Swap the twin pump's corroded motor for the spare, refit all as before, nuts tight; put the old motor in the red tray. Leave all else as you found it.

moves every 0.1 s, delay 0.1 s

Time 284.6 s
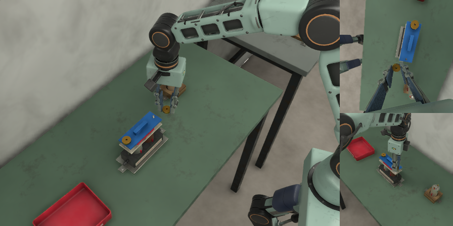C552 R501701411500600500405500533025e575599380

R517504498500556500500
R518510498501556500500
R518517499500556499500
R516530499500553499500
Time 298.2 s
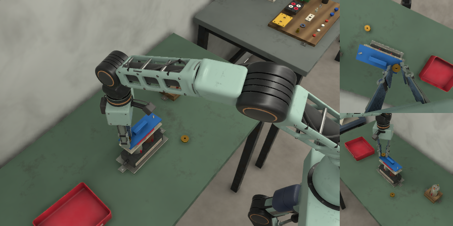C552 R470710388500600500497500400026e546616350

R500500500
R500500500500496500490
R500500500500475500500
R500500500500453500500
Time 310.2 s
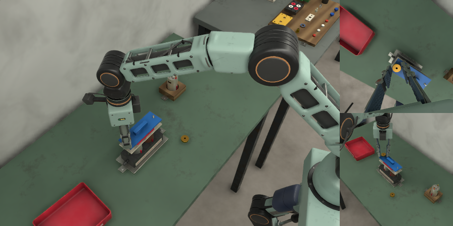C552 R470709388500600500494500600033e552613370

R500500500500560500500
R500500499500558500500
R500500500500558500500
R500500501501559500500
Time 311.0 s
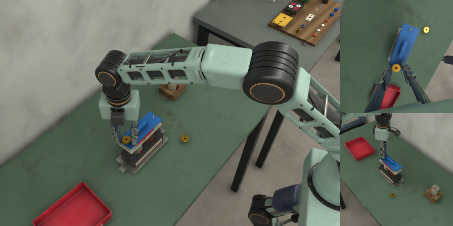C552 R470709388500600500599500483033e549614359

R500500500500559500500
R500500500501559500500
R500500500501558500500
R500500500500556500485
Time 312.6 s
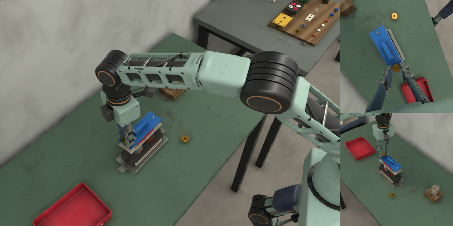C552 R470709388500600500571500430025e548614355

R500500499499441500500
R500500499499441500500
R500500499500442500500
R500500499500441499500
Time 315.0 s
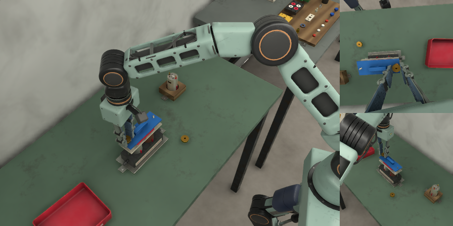C552 R470709388500600500454500411025e555617388

R500501499500501500510
R500501499500501500507
hold
hold
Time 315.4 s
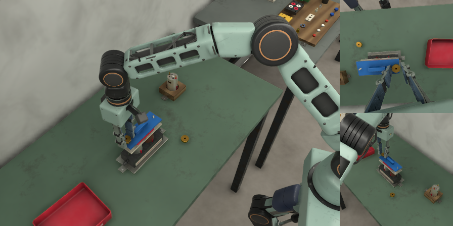C552 R470709388500600500454500411036e555617387

R500500500500504500500
R500500500500525500500
R500500500500547500500
R500500500500557500500
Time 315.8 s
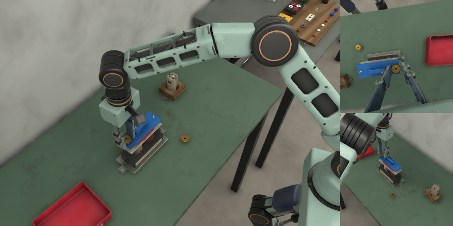C552 R470709388500600500440500420032e555616386

R500499501500559500500
R500500501500560500500
R500500500500560500500
R500500499500559500500
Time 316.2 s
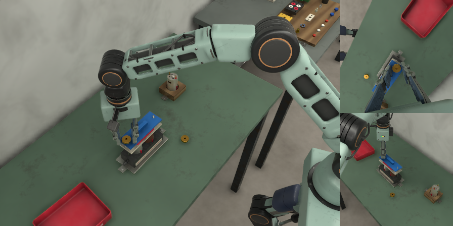C552 R470709388500600500400500495032e554614381

R500499500500559500500
R500500501500559499500
R500500501500559499500
R500500500501559500500
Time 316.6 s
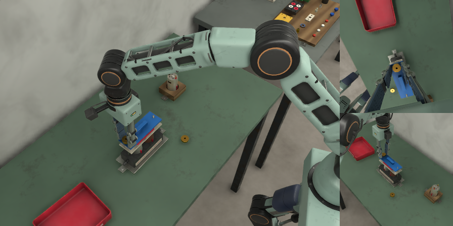C552 R470709388500600500434500575032e553613375

R500500500501559500500
R500500499500559500500
R500500500500560500500
R500500500500559500500
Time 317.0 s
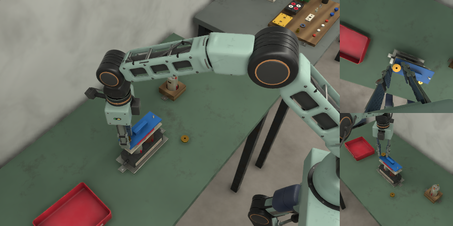C552 R470709388500600500517500599032e551613369

R500500500500559500500
R500500500501559500500
R500500500501559500500
R500500500500558500500
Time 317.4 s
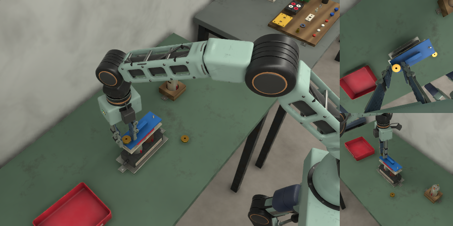C552 R470709388500600500588500548032e550613363

R500500501500559500500
R500500500500559500500
R500500500500559500500
R500500500501559500500
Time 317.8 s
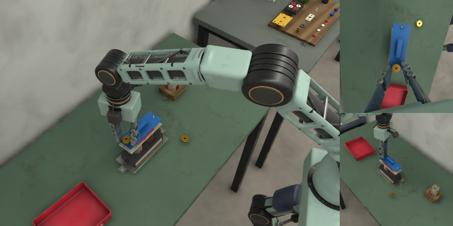C552 R470709388500600500592500462032e548614358

R500500500501559500500
R500500499500559500500
R500500500500555500485
R500500500500534500500
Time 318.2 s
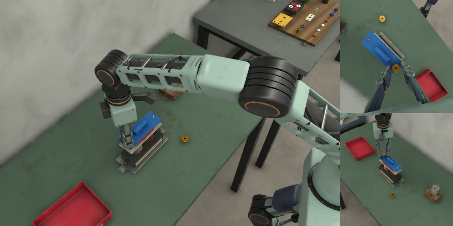C552 R470709388500600500527500404032e546616352

R500500500500511500500
hold
hold
hold
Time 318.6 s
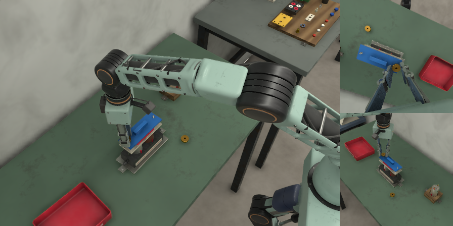C552 R470709388500600500497500400026e546617350

R500500500500496500500
R500500500500475500500
R500500500500453500500
R500500500500443500500
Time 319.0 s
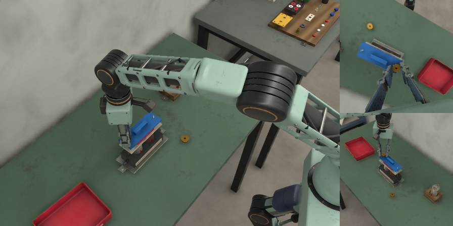C552 R470709388500600500514500401025e546616351

R501500500500441500500
R501500500500441500500
R500500500500441500500
R500500500500440500500
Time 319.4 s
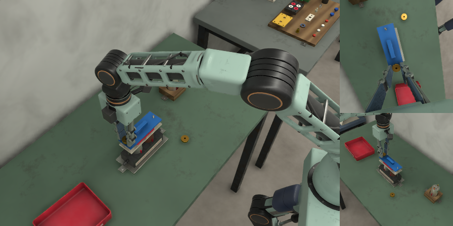C552 R470709388500600500585500447025e548614357

R500500500500440500500
R500500500499441500500
R500500500499441500500
R500500499500442500500
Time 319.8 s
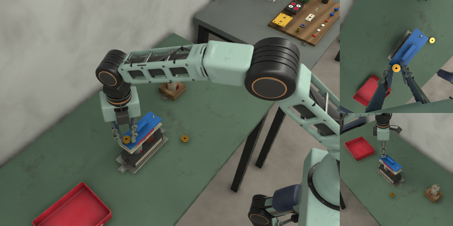C552 R470709388500600500594500534025e550613363

R500500499500441500500
R500500499500441499500
R500500499500441499500
R500501499500441499500
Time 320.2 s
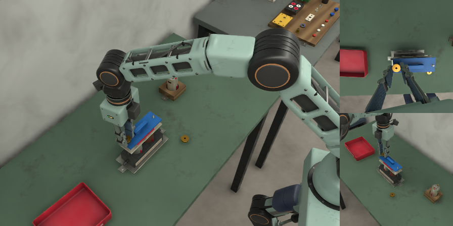C552 R470709388500600500533500594025e552612368

R500501499500442500500
R500501499499441500500
R500501499499440499500
R500500499500440500500
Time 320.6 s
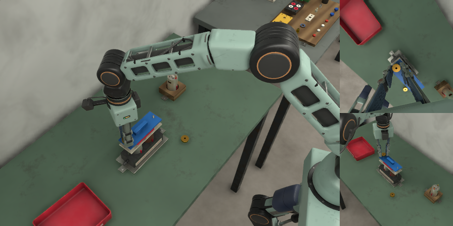C552 R470709388500600500447500585025e553613374

R500500499499441500500
R500499499499441500500
R500499499500441500500
R500498499500441500500
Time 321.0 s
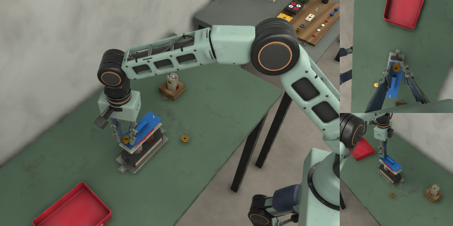C552 R470709388500600500401500511025e554614380

R500497499499441500500
R500496499499442499500
R500495499500446500500
R500497500500466500500
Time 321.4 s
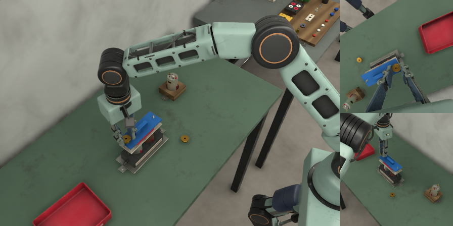C552 R470707388500600500429500429025e555616385

R501499501500489500500
hold
R500500500500500500500
R500498500
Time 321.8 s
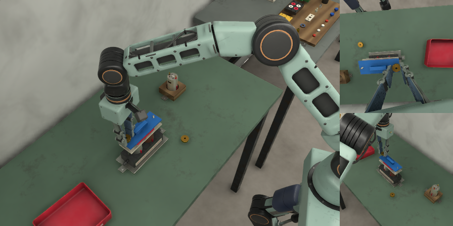C552 R470707388500600500454500411025e556616387

R501493497500503500500
R502488491500510500500
R507487475500526500500
R511493460500539500500
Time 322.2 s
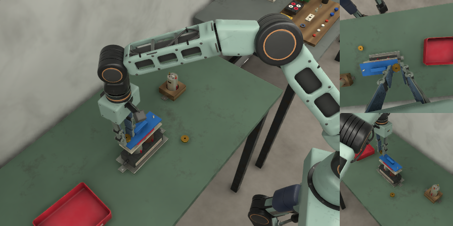C552 R471703385500600500443500417025e556614385

R512506457501543500500
R511522461500540499500
R508537473499529499500
R505547483499519500500
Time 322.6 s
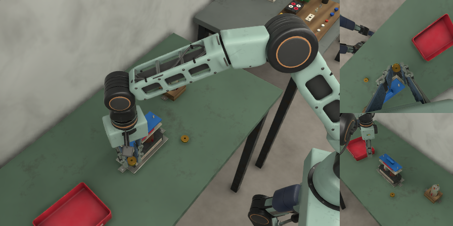C552 R476709367500600500407500463025e558608375

R504553490500512500500
R502552494500506500500
R501546496500503501500
R500536499
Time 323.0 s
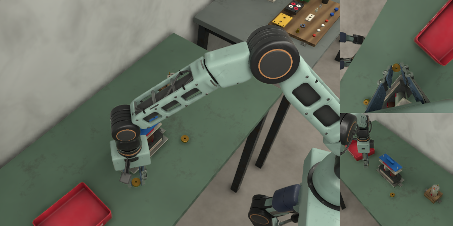C552 R477731363501600500402501479025e552614373

R501524499
R500512500
R500505501
hold
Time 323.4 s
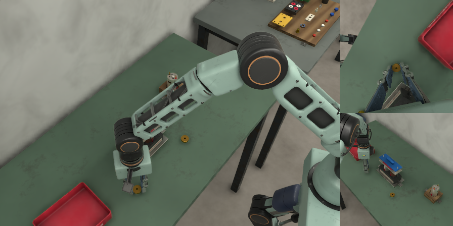C552 R477740363500600500402500479025e548618374

hold
R500502501500500500512
hold
hold
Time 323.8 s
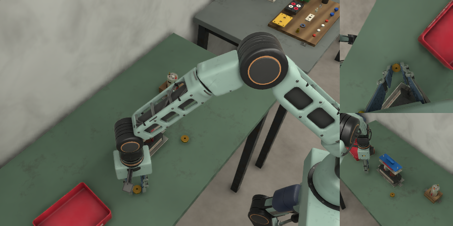C552 R477740363500600500402500479031e548618374

hold
R500495500
R500487500
R500474501
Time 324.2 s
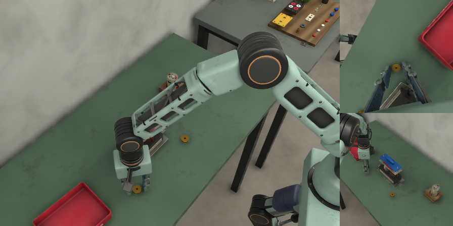C552 R477739363500600500402500479037e548618374

R500459502500502500500
R500449506500505499500
R501447512500508499500
R502450521500514500489
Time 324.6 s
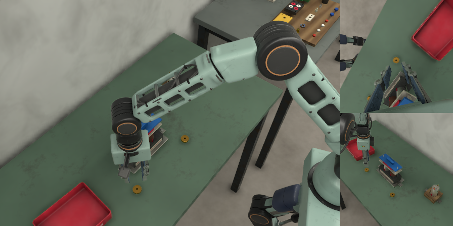C552 R477720365500600500401500484037e554611373

R502454530500520500500
R502463539500527499500
R503474547500532499500
R503486550500534500500
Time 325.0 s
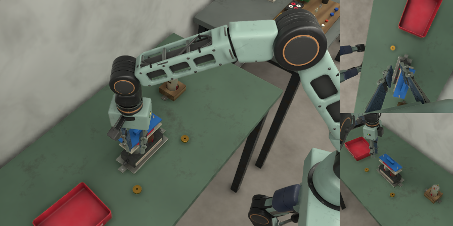C552 R478702380500600500402500519027e561605374

R503494550500535500500
R503502541500528500500
R502508523500516500500
R500508508501506500500
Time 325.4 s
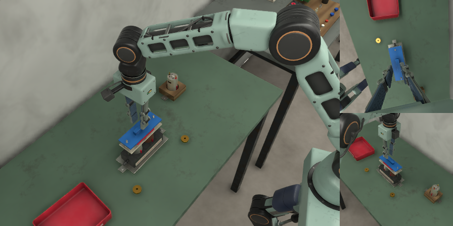C552 R480700399500600499420500560027e562606379

R500504502501502500500
R500502501
hold
hold
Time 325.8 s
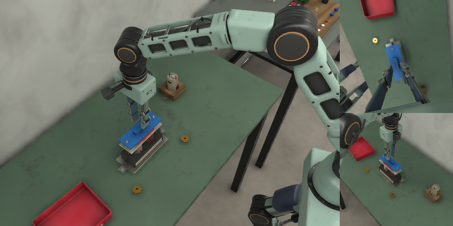C552 R480702400500600500422500563026e561607379

hold
R500508500
R500516501
R500520501
R501518501
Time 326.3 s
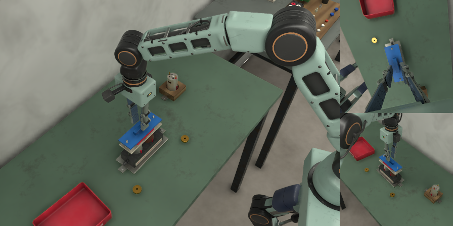C552 R479706400500600500422500563027e560608380

R501510500
R500503500
hold
R500500500500500500480
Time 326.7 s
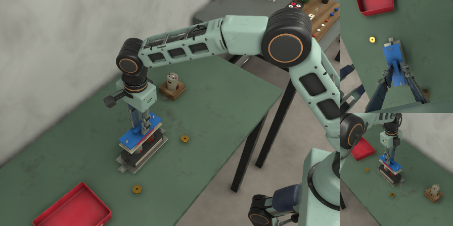C552 R480710400500600500422500563027e559609380

hold
hold
hold
hold
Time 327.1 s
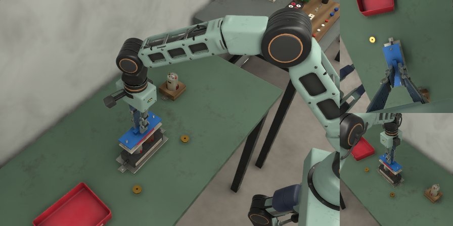C552 R480710400500600500422500563012e559609380

hold
hold
hold
R500493500
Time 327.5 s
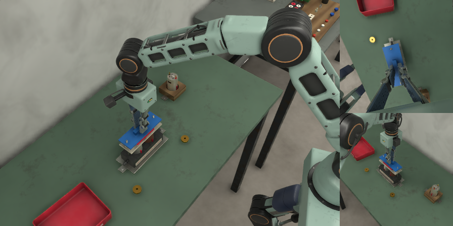C552 R480710400500600500422500563012e559609380

R500486501
R500484508
R500488517
R501494533
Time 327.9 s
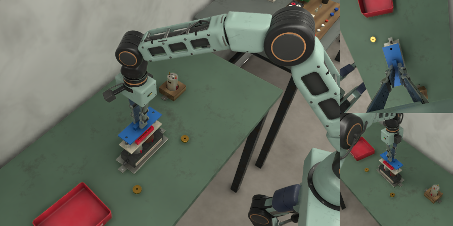C552 R480705403500600500422499562012e560608380

R502501544
R502512548
R501523545500500500500
R500535537
